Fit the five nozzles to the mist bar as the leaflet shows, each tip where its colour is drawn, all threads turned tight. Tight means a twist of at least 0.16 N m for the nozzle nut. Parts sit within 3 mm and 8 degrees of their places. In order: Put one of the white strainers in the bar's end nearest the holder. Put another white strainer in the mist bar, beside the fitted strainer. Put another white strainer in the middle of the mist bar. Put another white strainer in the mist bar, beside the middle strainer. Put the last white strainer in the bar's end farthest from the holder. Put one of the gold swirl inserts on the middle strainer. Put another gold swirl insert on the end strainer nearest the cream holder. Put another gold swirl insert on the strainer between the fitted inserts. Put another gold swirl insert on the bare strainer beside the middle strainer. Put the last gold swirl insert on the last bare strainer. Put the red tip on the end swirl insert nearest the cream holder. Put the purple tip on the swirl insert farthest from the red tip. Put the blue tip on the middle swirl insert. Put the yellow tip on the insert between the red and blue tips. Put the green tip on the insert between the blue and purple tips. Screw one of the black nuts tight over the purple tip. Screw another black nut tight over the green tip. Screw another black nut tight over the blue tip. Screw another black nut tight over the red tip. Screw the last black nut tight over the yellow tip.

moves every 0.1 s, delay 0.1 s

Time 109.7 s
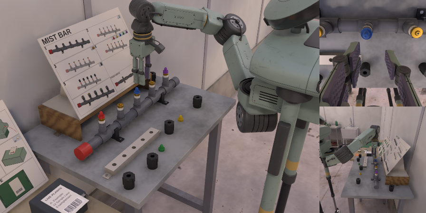C532 R491655549500600500554500584038e570622582

R540531496
R539533496
R538533496
R538534496
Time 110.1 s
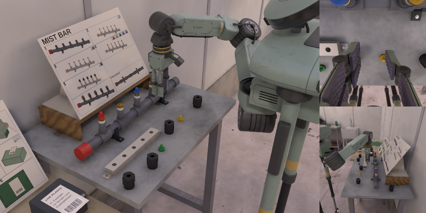C532 R505667548500600500554500584038e582627585

R537535495
R531532496e531518501
R524529497
R514519499
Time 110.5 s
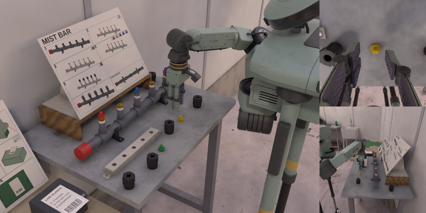C532 R519681546500600500554500584038e596636587

R506509499
hold
hold
hold
R500511500
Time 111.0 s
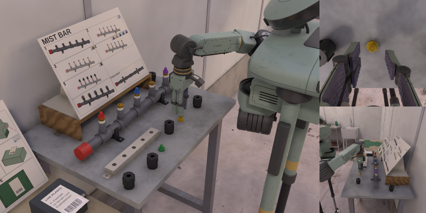C532 R522684546500600500554500584038e600639587

R500522500
R500524500
R500520500
R499512499
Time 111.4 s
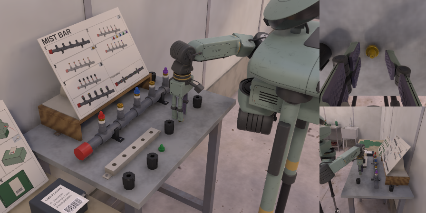C532 R522691546501600500554500584038e600642588

hold
hold
hold
R501500500500500500475
hold
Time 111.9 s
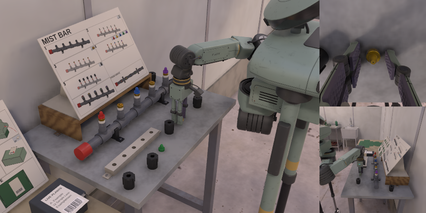C532 R521694545501600500554500584038e600644589

hold
hold
hold
hold
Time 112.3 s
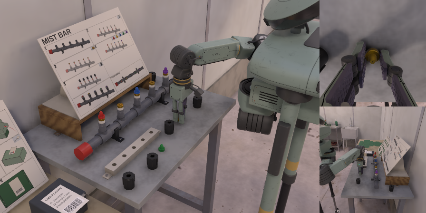C532 R522694545501600500554500584021e600644589

hold
hold
R498492500500500500490
R496478499
R486468496
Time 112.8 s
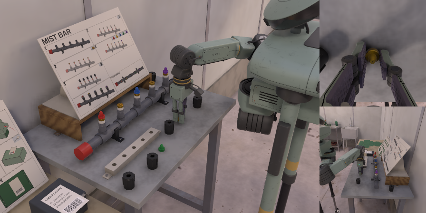C532 R521693545501600500554500584020e600643589

R472466492e468473498
R461469489
R455472487
R454474486500501501500
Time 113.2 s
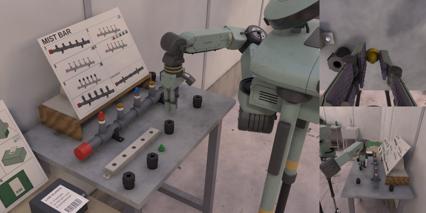C532 R511680543501600500554499584020e587633588

R453474486
R453474486
R453474486e451490487
R453476487e449499487
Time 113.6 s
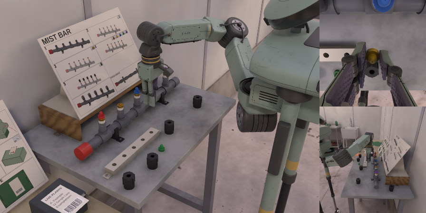C532 R492668537501600500555500584020e567625583

R452476487
R456481487
R464489489
R477496493
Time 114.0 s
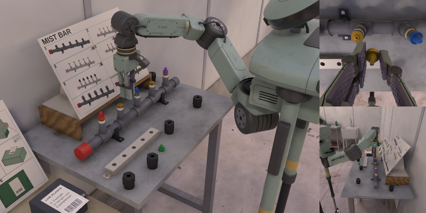C532 R473659531501600500555500584020e546623576

R489499498
hold
hold
hold
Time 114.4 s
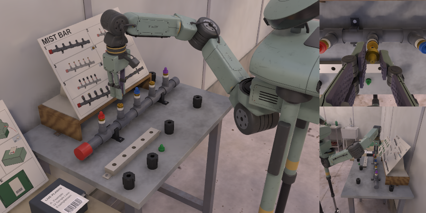C532 R467657529500600500555500584020e541622572

hold
R500507500
R500514500
R500518499
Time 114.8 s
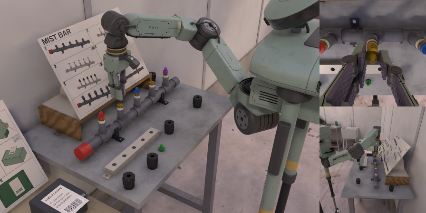C532 R467659529500600500555500584020e541623573

R501516499
R501512499
R500509500
R500505500
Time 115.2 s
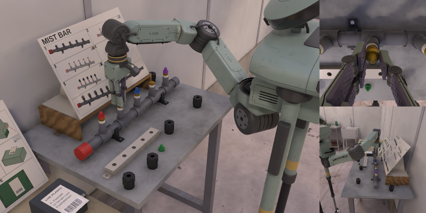C532 R467665529500600500555500584020e542625575

hold
hold
R500501500500500500518
hold
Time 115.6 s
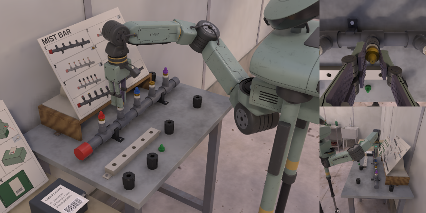C532 R467666529500600500555500584020e542626575

hold
hold
hold
hold
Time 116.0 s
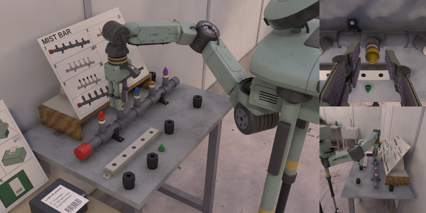C532 R467666529500600500555500584038e542626575

R502495498
R506487495
R514489488
R525505480
R534520474
